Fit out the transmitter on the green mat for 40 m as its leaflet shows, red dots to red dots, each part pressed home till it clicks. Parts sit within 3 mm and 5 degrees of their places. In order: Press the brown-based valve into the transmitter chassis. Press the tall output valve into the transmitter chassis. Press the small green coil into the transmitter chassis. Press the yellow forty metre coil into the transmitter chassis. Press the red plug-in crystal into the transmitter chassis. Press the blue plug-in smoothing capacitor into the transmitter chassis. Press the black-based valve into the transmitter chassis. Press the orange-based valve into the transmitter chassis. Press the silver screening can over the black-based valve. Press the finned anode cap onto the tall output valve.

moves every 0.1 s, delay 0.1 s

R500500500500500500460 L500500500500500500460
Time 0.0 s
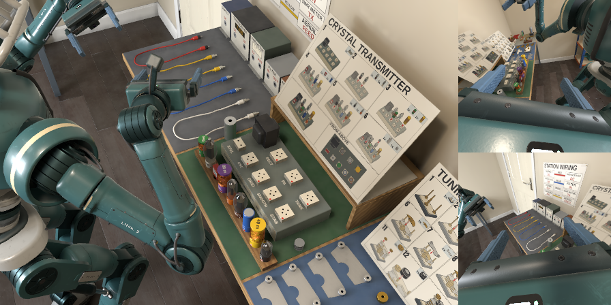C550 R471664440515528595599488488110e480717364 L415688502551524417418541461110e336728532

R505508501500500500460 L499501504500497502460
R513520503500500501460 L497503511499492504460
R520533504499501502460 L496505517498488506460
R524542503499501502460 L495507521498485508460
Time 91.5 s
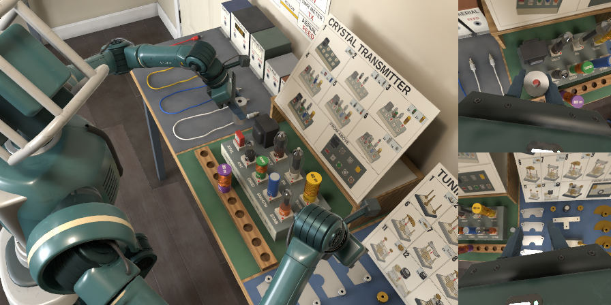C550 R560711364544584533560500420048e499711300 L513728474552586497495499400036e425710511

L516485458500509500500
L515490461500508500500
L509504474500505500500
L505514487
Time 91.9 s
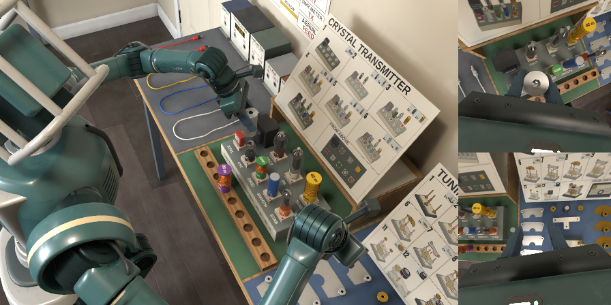C550 R560711363544584533560500420048e499711300 L519725459550586492484500401036e436709505

L501513497499501500500
L500505499
hold
hold
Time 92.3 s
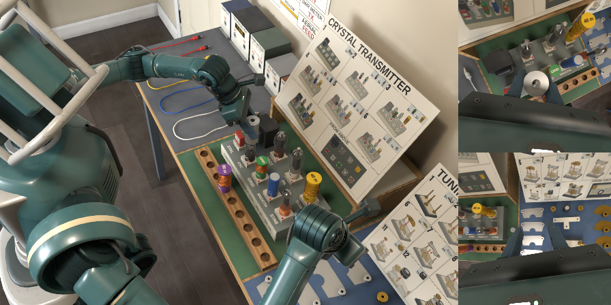C550 R560711364544584533560500420048e499711300 L519728458550586490483499401036e436710504

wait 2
L499503500500500499500
L499507500
L499513501
L499517500
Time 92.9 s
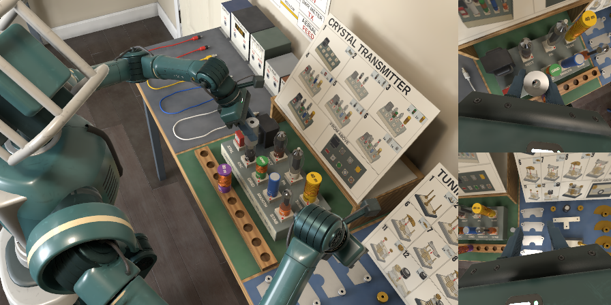C550 R560711364544584533560500420048e499711300 L519731458551586490483499401036e435712505

L499521500
L500522500
L500519500
L500515500
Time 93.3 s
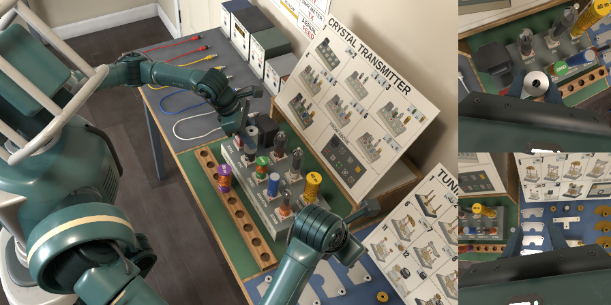C550 R560711364544584533560500420048e499711300 L519739458551586490483499401036e432716504

L500512500
L499513500
L500514500
L500515500
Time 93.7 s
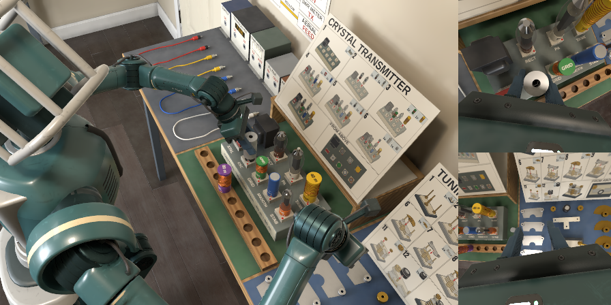C550 R560711364544584533560500420048e499711300 L519745458551586491483499401036e431718504

L500510500
L500504500
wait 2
L500508500
L500515500
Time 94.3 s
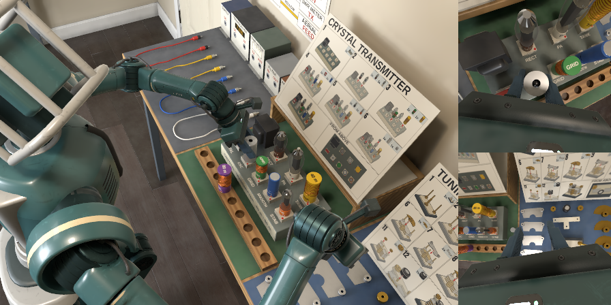C550 R560711363544584533560500420048e499711300 L519747458551585491483499401036e430719504

L499521500
L499527500
L499528500
hold
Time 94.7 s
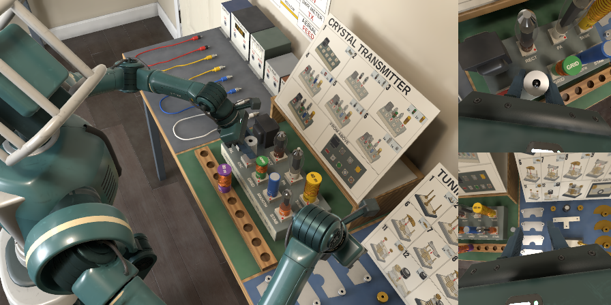C550 R560711363544584533560500420048e499711300 L519748458554584490483500401036e429720504

hold
L498519500
L498511500
L499504500
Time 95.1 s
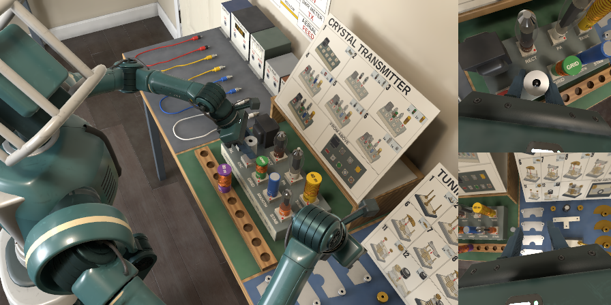C550 R560711363544584533560500420048e499711300 L519748458553584490483499401036e429720504

L499499500
L499497500
hold
hold
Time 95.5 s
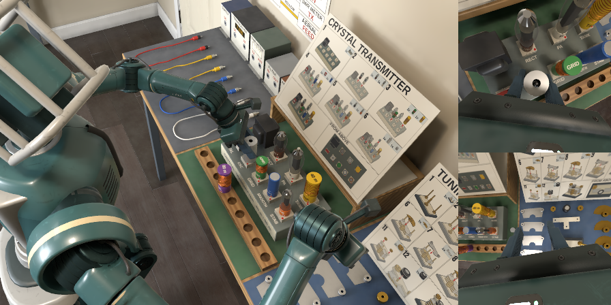C550 R560711364544584533560500420048e499711300 L519748458552585490483499401036e430720504

L499497500500500501510
L499497500500500501508
hold
hold
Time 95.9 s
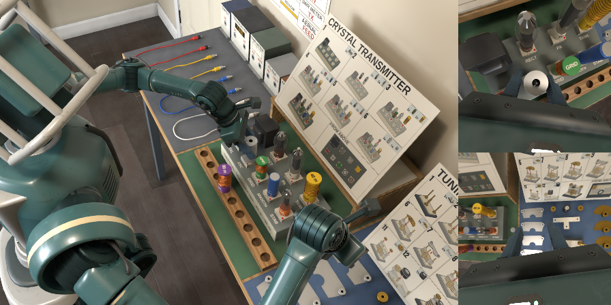C550 R560711364544584533560500420048e499711300 L519747458552585490483499401044e430719504

L500501500500500501500
hold
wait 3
L500501499
hold
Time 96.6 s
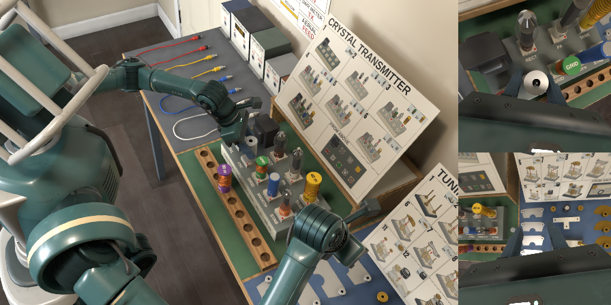C550 R560711364544584533560500420048e499711300 L519747458551586490483499401044e430719504

hold
hold
R497511508500495500494 L500486500
R494523516500489500500 L500472500
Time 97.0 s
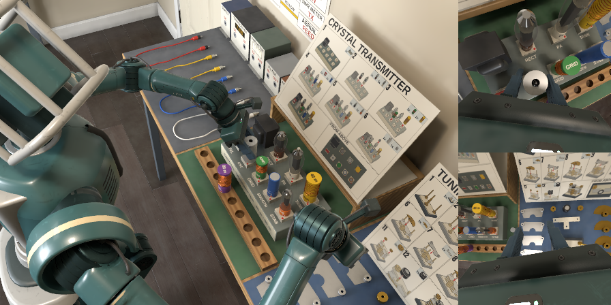C550 R560712365543584534562500422045e498712300 L519746458551586490483499401044e431719504

R492533523500485500500 L500461501
R491537526499483500500 L499459503
R489539528499482501500 L495460511500498500500
R489539527499482501500 L490466522500496500500
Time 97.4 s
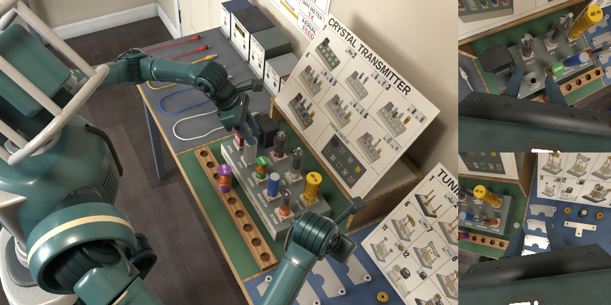C550 R556727375533584542579500439042e496718302 L518729460551585491484499401044e434711506

R489539527500482500500 L484475534500494500500
R490539527500482500500 L480483543500493500500
R490539527499482500500 L478489546500493500500
R489539527499482501500e499517517 L478491547500493499500
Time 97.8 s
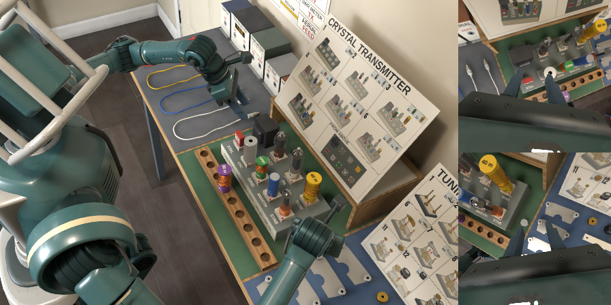C550 R551744387520585549592500462042e495725306 L510720476552585496493499400044e423707513

R489539526499482501500e499517519 L478491547501492499500
R489538525500482500500 L477490547501492500500
R491531521500485500500 L477489546500492500500
R493523516500489500500 L478490546500493500500
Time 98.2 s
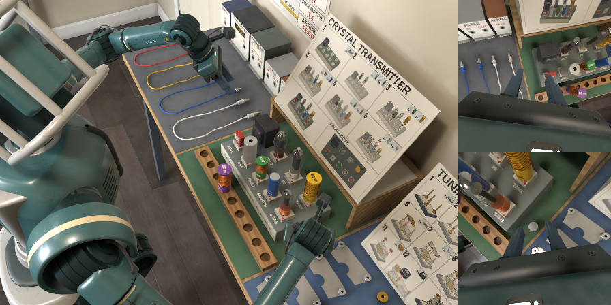C550 R546760397507585552599501486042e495731313 L500716496553585502505500400044e409704520

R497513509500494500500 L478490547500493499500
R499505503 L478490546500493499500
L481491538501493500500
L486494528501495500500
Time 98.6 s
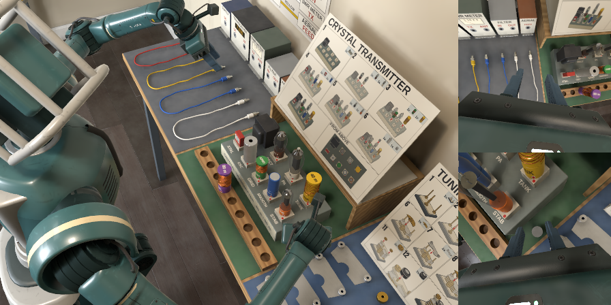C550 R545763399504585552600501492042e495732315 L491712514554584508515500401044e396700523

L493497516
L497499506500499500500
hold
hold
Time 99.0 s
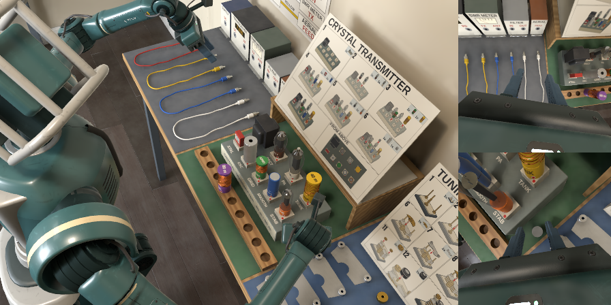C550 R546763399504585552600501491042e495732315 L489711518554584509517500401044e393699523

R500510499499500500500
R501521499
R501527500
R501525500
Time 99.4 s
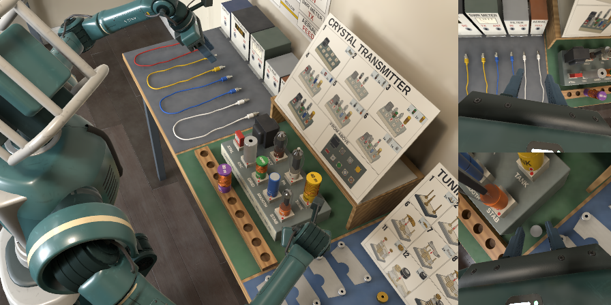C550 R546770399504586551600501491042e494733316 L489711518554584509517500401044e393699523

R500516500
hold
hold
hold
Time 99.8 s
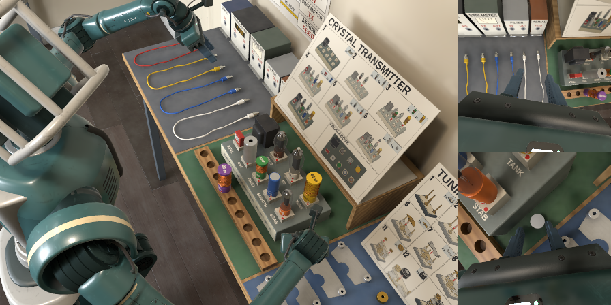C550 R546774399504586551600501491042e493735316 L489711518554584509517500401044e393699523

hold
R500485500
R500470501
R502460502
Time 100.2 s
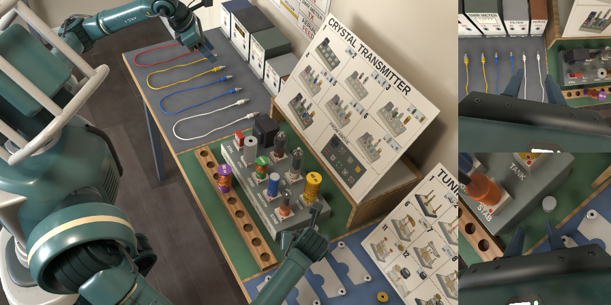C550 R546768399504586551600500491042e494733315 L489711518554584509517500401044e393699523

R505461506
R516475517
R525493528e516496537
R522510526
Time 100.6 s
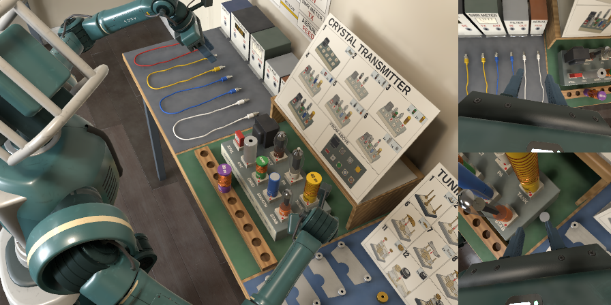C550 R552758405504586551600501491042e501729324 L489711518554584509517500401044e393699523

R513518516
R506515505
hold
R501504500
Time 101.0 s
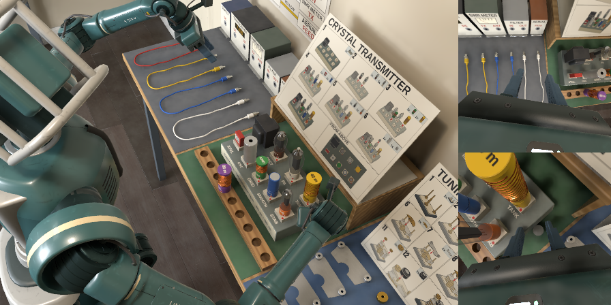C550 R555762409504586551600501492042e501729329 L489711518554584509517500401044e393699523

hold
R501503500500500500500
R501499500500496499500
R501495500500492499500
R500494500500488499500
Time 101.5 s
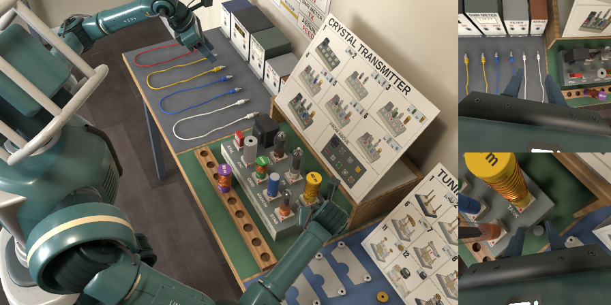C550 R555762409502586551600501496042e502728330 L489711518553584509517500401044e393699523

R500496499500484500500 L500500500
R501497499500482500500
R501498499500482500500
R500498499499483500500
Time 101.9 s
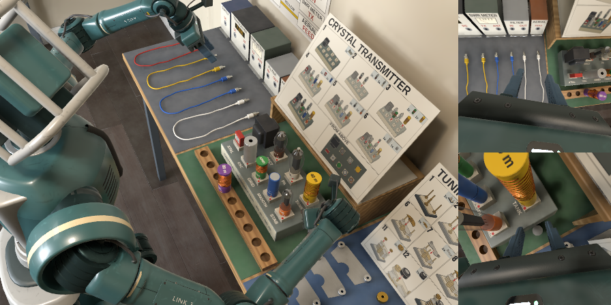C550 R556760409490586550598501519042e506724334 L489711518554584509517500401044e393699523

R500498498499483500500
R501498499500486500500
R500499499500489500500
hold
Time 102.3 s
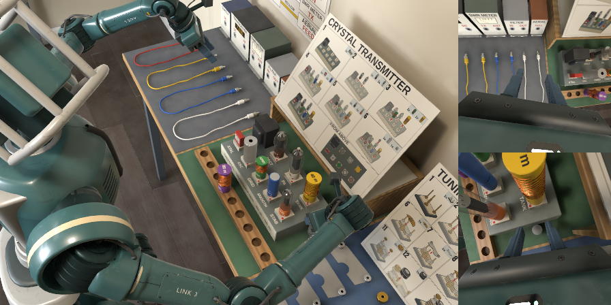C550 R556759408479586546592501540042e508720339 L489711518554584509517500401044e393699523

R500500500500498500500
hold
hold
R500508500
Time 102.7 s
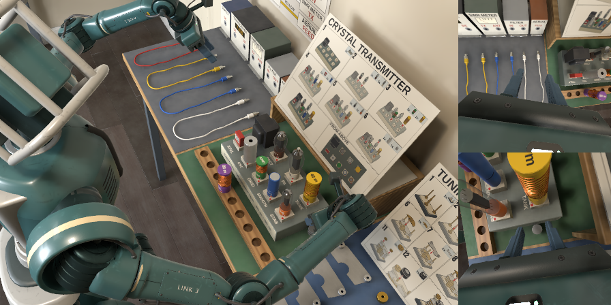C550 R556759408477586545590501543042e508720339 L489711518554584509517500401044e393699523

R501517500499500499500
R500525500
R501525500
R500525499
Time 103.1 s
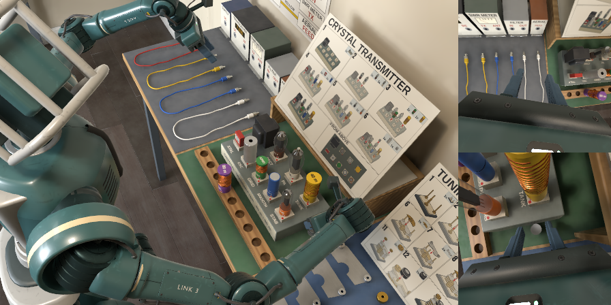C550 R556767408478587545590501543042e507722340 L489711518554584509517500401044e393699523

R500521500
R500514500
hold
R500500500
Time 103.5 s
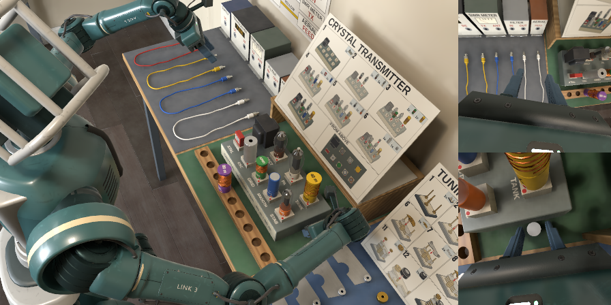C550 R556774408478587545590501543042e506724341 L489711518554584509517500401044e393699523

hold
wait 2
R500500500500500500460
R500500500500500500460
R500500500500500500460
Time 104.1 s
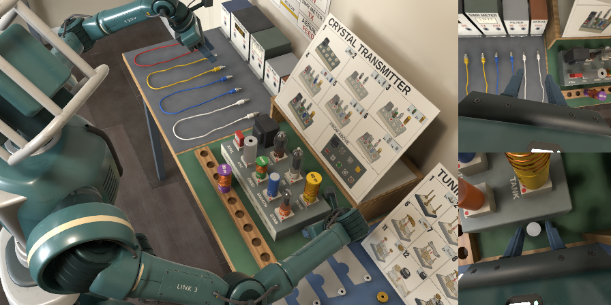C550 R556774408478587545590501543037e506724341 L489711518554584509517500401044e393699523

hold
hold
hold
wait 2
R499486500
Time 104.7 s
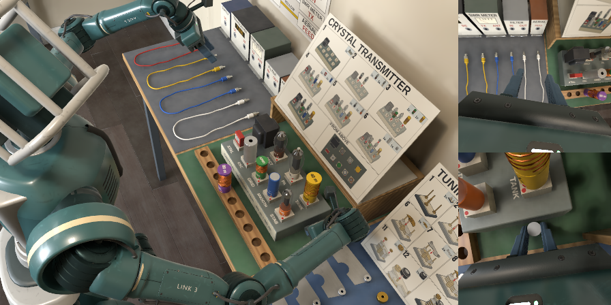C550 R556774408478587545590501543025e506724341 L489711518554584509517500401044e393699523

R499471500
R500458499e505491495
R500454499
R500453499
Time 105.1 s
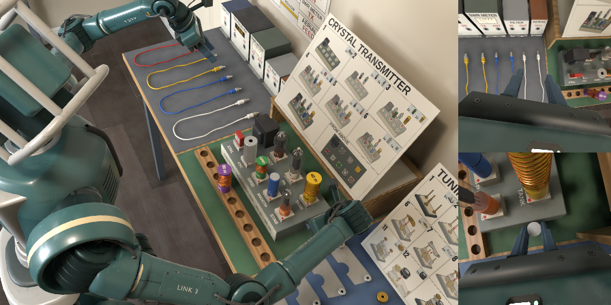C550 R556761408478587545590501543025e508720339 L489711518554584509517500401044e393699523

R499453501
R498454503500502500500
R497455506500506500500
R494461511500511501500
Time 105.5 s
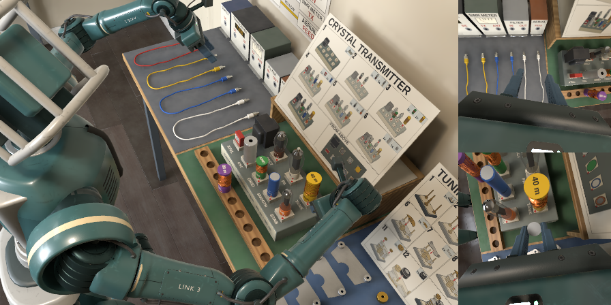C550 R556741409479587545591501541025e511713338 L489711518554584509517500401044e393699523

R492468516501516501500
R492475519501518500500
R492479520500518500500e499502506
R491481521500519500500e499502509
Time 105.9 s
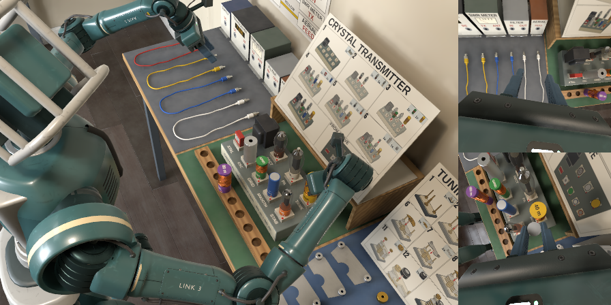C550 R553728416490587549598500519025e512712339 L489711518554584509517500401044e393699523

R491482520500519500500
R491481519500519500500
R492481518500519500500
R492481519501519500500
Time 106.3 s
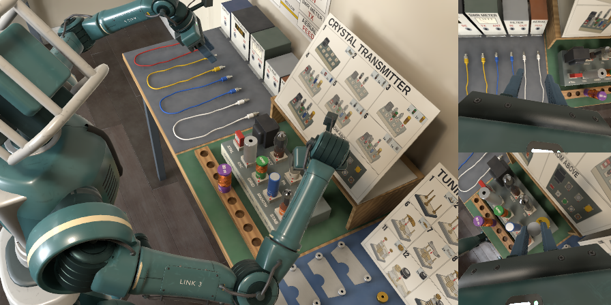C550 R549720424505587550600500491025e512711343 L489711518554584509517500401044e393699523

R491481519501519500500
R491481518500519500500
R491482518500519500500
R492486517500518500500
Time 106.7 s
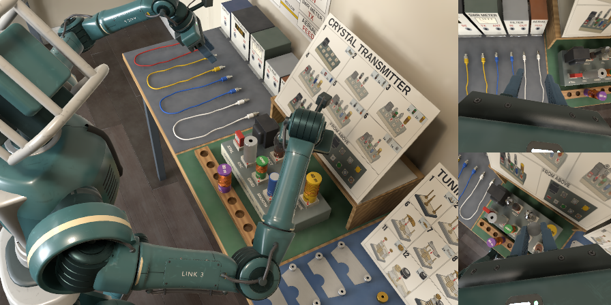C550 R545712432519586547593499464025e513708350 L489711518553584509517500401044e393699523

R493492516500516501500
R494505513500513501500
R496518509500509500500e495512508
R498525504500505500500
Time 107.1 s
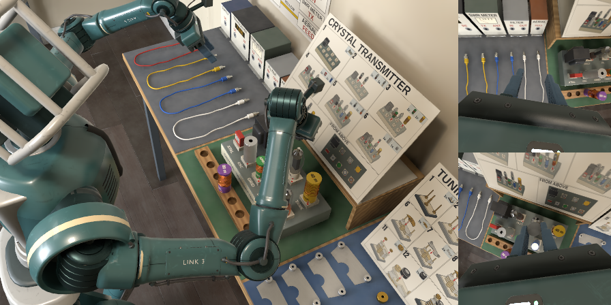C550 R542711438528586542583500445025e512708356 L489711518554584509517500401044e393699523

R499527501
R500526500
R500523500
R500514500
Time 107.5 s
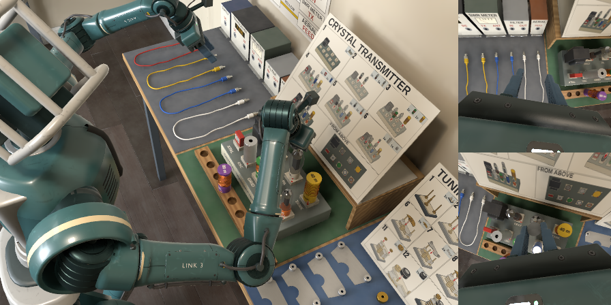C550 R542722439529586541582500442025e510715354 L489711518554584509517500401044e393699523

hold
hold
hold
R504502504
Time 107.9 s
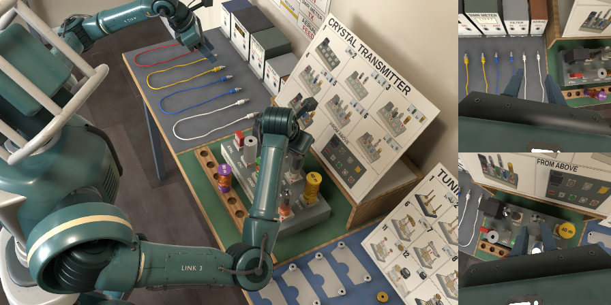C550 R542724439529586541582500443025e510715354 L489711518554584509517500401044e393699523

R507504509499500500500
R508505512
R507503511
R505502506
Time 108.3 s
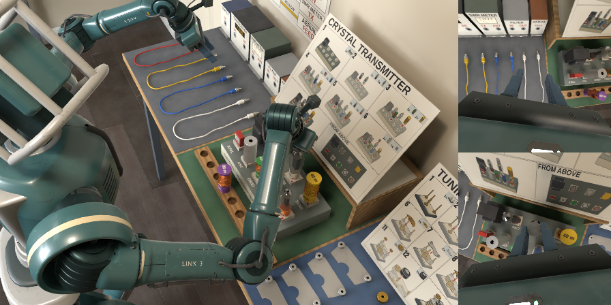C550 R545726443529587540582499443025e510714357 L489711518554584509517500401044e393699523

hold
hold
hold
R499503500
R499505500
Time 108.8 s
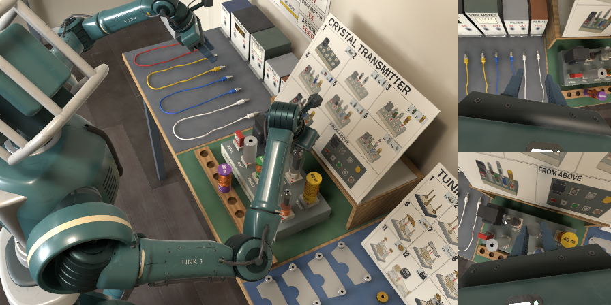C550 R545727443529587541582499443025e509714358 L489711518554584509517500401044e393699523

R499508500
R500509500
hold
hold
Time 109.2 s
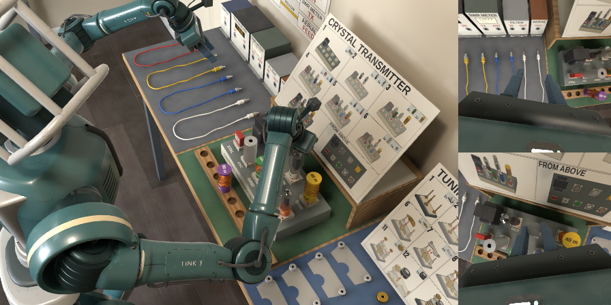C550 R545730443529587541582499443025e509715357 L489711518554584509517500401044e393699523

R500501500
hold
R500502500
R500506500
R500511500
R500516500
R500520500
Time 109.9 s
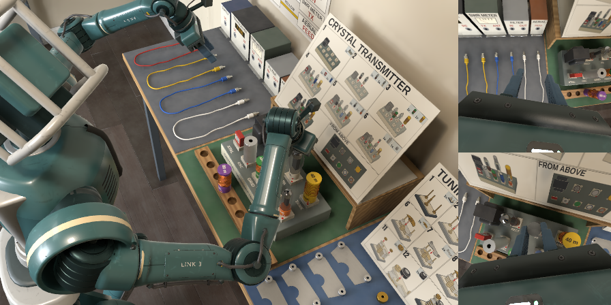C550 R545730443530586542582499443025e509716356 L489711518554584509517500401044e393699523

R500521500498500501500
hold
hold
R501514500
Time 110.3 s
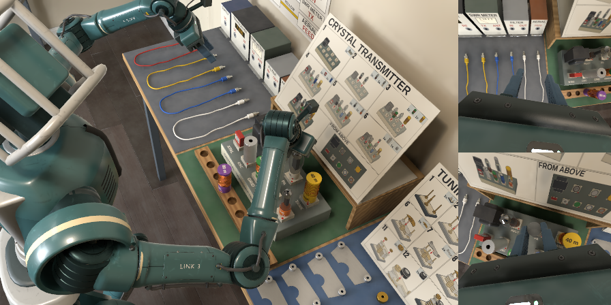C550 R545730443532584543582498443025e509717355 L489711518554584509517500401044e393699523

R500508500
R500503500
R500499500
R500498500
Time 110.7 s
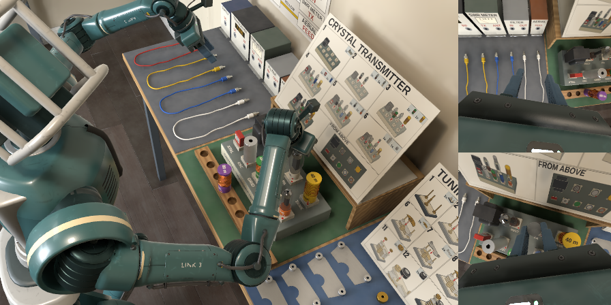C550 R545730443530586541582499443025e509716356 L489711518554584509517500401044e393699523

hold
hold
R499498500500500500510
hold
